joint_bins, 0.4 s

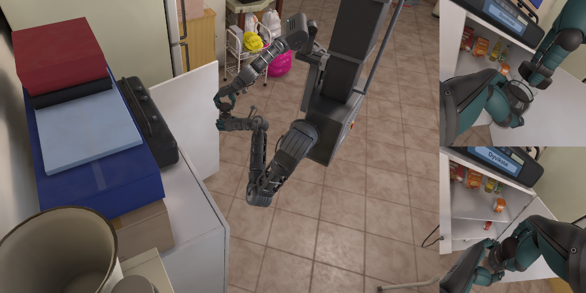R joints 110 21 -103 108 -109 63 -109, 496 64 1105, 0 1 -100, 91 41 0, 53, tips 15 13 124, 21 81 125, 4 82 125, -12 73 122. L joints 12 20 -49 127 -38 -84 130, 500 61 1014, 77 -44 -46, -50 -87 0, 62, tips 15 -7 124, 21 -84 125, 4 -85 125, -13 -86 122. Torso joints 381. Base. Camera -214 1115 2156, 40 -56 -73, -82 -57 0

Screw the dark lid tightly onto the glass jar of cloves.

125 127 126 129 123 127 132 101 128 128 128 128 128 128 128 128 128 128 128 128 128 128 128 128 128 128 128 125 128 128 128 128 128 128 128 128 128 128 128 128 128 128 128 128
